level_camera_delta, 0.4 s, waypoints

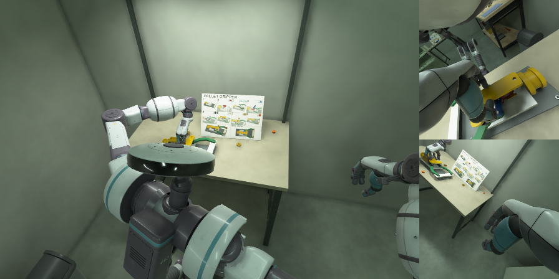R 501 690 486, 0 100 0, -1 0 100, 28, tips 22 33 153, 34 82 155, 9 82 154. L -226 987 1086, -2 100 2, 26 -1 96, 21, tips 24 -29 134, 25 -85 135, 9 -56 78. Base. Camera 1075, -4 67 74, 100 6 0

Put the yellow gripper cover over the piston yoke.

R500500500500500500501t500500500m500500500 L500515501500500500485t501485495i502515494m500500500
